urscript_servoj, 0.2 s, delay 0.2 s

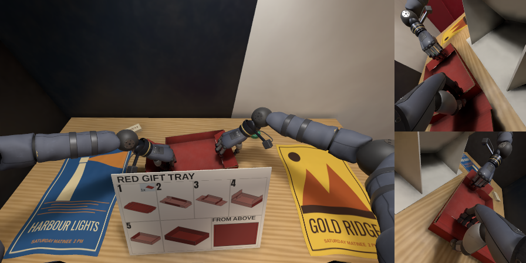R joints 67 41 -88 83 109 -58 -71, 510 -139 849, 1 -2 -100, -17 98 -2, 43, tips 16 18 125, 21 76 126, 4 76 126, -13 77 122, -27 78 109. L joints 76 49 -108 104 96 -32 -37, 451 128 837, 0 0 -100, -17 99 0, 0, tips 15 -41 124, 21 -54 125, 3 -53 125, -12 -53 122, -27 -50 109. Torso joints 732. Base. Head 0 49. Camera 128 0 1440, 66 0 -75, 0 -100 0
servoj([1.1736, 0.7175, -1.5370, 1.4432, 1.9088, -1.0203, -1.2417]) # right
rq_move(141) # right
set_thumb([0.016, 0.018, 0.125]) # right
set_index([0.021, 0.076, 0.126]) # right
set_middle([0.004, 0.076, 0.126]) # right
set_ring([-0.013, 0.077, 0.122]) # right
set_little([-0.027, 0.078, 0.109]) # right
servoj([1.3238, 0.8631, -1.8881, 1.8117, 1.6741, -0.5511, -0.6408]) # left
rq_move(255) # left
set_thumb([0.015, -0.041, 0.124]) # left
set_index([0.021, -0.054, 0.125]) # left
set_middle([0.003, -0.053, 0.125]) # left
set_ring([-0.012, -0.053, 0.122]) # left
set_little([-0.027, -0.050, 0.109]) # left
set_torso([0.732])
set_base([0.000, 0.000, 0.0000])
set_head([-0.0011, 0.8521])

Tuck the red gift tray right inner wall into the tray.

servoj([1.2326, 0.6716, -1.6174, 1.4711, 1.7561, -1.0313, -1.0803]) # right
rq_move(155) # right
set_thumb([0.015, 0.019, 0.125]) # right
set_index([0.021, 0.069, 0.126]) # right
set_middle([0.004, 0.075, 0.125]) # right
set_ring([-0.013, 0.072, 0.122]) # right
set_little([-0.027, 0.074, 0.109]) # right
servoj([1.3241, 0.8615, -1.8882, 1.8106, 1.6741, -0.5515, -0.6375]) # left
set_thumb([0.017, -0.060, 0.115]) # left
set_index([0.020, -0.044, 0.120]) # left
set_middle([0.004, -0.046, 0.122]) # left
set_ring([-0.012, -0.052, 0.121]) # left
set_base([0.000, 0.000, 0.0001])
set_head([-0.0011, 0.8550])
